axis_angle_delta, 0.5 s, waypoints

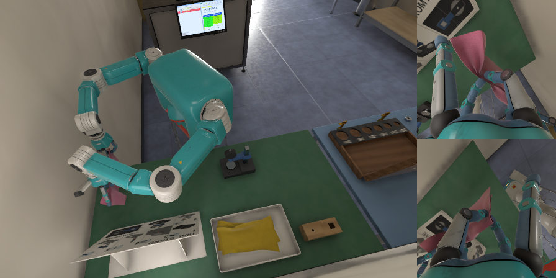R 473 -5 230, 9 -3 -100, -95 30 -9, 0, tips 0 -5 120, 83 0 119, 0 7 118, -81 0 120. L 532 159 234, 9 -4 -100, 95 -31 10, 0, tips 0 4 119, 81 0 120, 0 -10 119, -81 0 120. Base. Camera 341 692 980, -30 -50 -81, -81 59 -7

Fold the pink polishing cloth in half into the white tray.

right position: -0.3 -2.5 10.2; rotation: -0.17 -0.73 0.66 16.9; thumb: 0.0 2.6 -2.4; index: 0.2 0.0 -0.2; middle: 0.0 -3.2 -3.2; ring: -0.5 0.0 -0.3
left position: -4.2 -1.6 10.1; rotation: -0.14 -0.72 0.68 16.7; gripper: 0.0; thumb: 0.0 -1.0 -0.6; index: 0.3 0.0 -0.2; middle: 0.0 1.5 -0.8; ring: -0.2 0.0 -0.1
base: 0.0 0.0 0.0
